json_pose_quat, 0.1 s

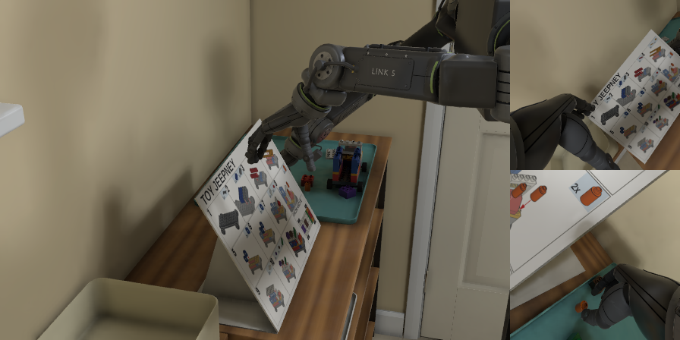R 511 -199 826, 0 0 -100, 99 14 0, 14, tips 13 20 105, 13 58 105, 5 37 63, -8 34 56, -18 32 50. L 483 259 1118, 0 0 -100, -91 42 0, 81, tips 13 10 103, 18 -89 104, 3 -90 105, -11 -90 102, -24 -88 86. Base. Camera 465 1296 1570, 6 -91 -41, -100 -6 -1
{"right": {"position": [0.511, -0.199, 0.826], "rotation": [0.000, -0.658, -0.753, 0.002], "gripper": 0.014, "thumb": [0.013, 0.020, 0.105], "index": [0.013, 0.058, 0.105], "middle": [0.005, 0.037, 0.063], "ring": [-0.008, 0.034, 0.056], "little": [-0.018, 0.032, 0.050]}, "left": {"position": [0.483, 0.259, 1.118], "rotation": [0.000, -0.537, 0.844, 0.000], "gripper": 0.081, "thumb": [0.013, 0.010, 0.103], "index": [0.018, -0.089, 0.104], "middle": [0.003, -0.090, 0.105], "ring": [-0.011, -0.090, 0.102], "little": [-0.024, -0.088, 0.086]}, "base": [0.000, 0.000, 0.000]}

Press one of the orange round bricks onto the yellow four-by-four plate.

{"right": {"position": [0.510, -0.199, 0.825], "thumb": [0.013, 0.021, 0.105], "middle": [0.005, 0.036, 0.063]}}
